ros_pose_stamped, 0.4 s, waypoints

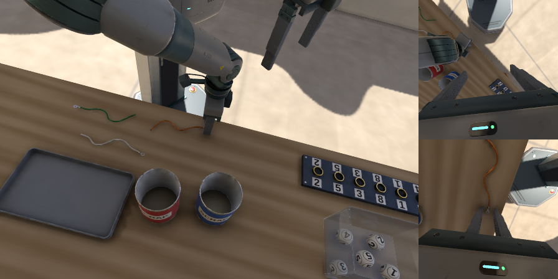R 435 -220 15, 0 0 -100, -68 74 0, 30. L 513 -97 307, 0 0 -100, 0 100 0, 128. Camera 712 -577 662, -31 43 -85, 66 74 13
right_pose: {position: {x: 0.4351, y: -0.2203, z: 0.0145}, orientation: {x: 0.363, y: -0.932, z: 0.001, w: 0.001}}
right_gripper: {position: 0.0299}
left_pose: {position: {x: 0.5132, y: -0.0970, z: 0.3070}, orientation: {x: 0.000, y: -1.000, z: -0.001, w: 0.001}}
left_gripper: {position: 0.1280}

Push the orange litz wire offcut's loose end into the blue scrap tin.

right_pose: {position: {x: 0.4351, y: -0.2204, z: 0.0146}, orientation: {x: 0.363, y: -0.932, z: -0.002, w: -0.002}}
right_gripper: {position: 0.0000}
left_pose: {position: {x: 0.5133, y: -0.0968, z: 0.3070}, orientation: {x: 0.000, y: -1.000, z: 0.000, w: 0.001}}
